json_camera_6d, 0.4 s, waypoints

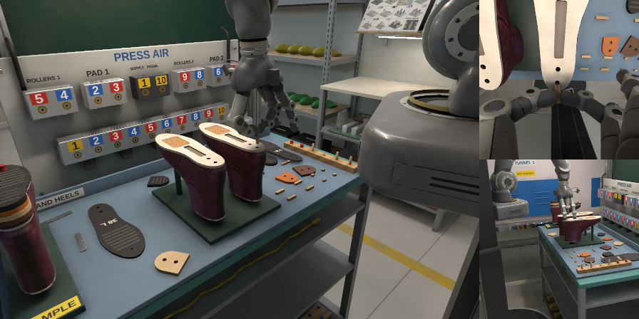R 43 -64 721, 7 89 46, 76 -34 55, 1, tips 0 -15 157, 30 95 176, 0 10 159, -30 94 176. Base. Camera 479, -2 -91 -42
{"arm": {"position": [0.043, -0.064, 0.721], "rotation": [-0.645, -0.312, 0.697, 0.761, -0.343, 0.551], "gripper": 0.001, "thumb": [0.000, -0.015, 0.157], "index": [0.030, 0.095, 0.176], "middle": [0.000, 0.010, 0.159], "ring": [-0.030, 0.094, 0.176]}, "base": [0.000, 0.000, 0.000]}

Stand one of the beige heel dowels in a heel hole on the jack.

{"arm": {"position": [0.043, -0.062, 0.722], "rotation": [-0.646, -0.312, 0.697, 0.761, -0.340, 0.553], "gripper": 0.000, "thumb": [0.000, 0.001, 0.147], "index": [0.030, 0.095, 0.176], "middle": [0.000, -0.015, 0.143], "ring": [-0.030, 0.094, 0.176]}, "base": [0.000, 0.000, 0.000]}
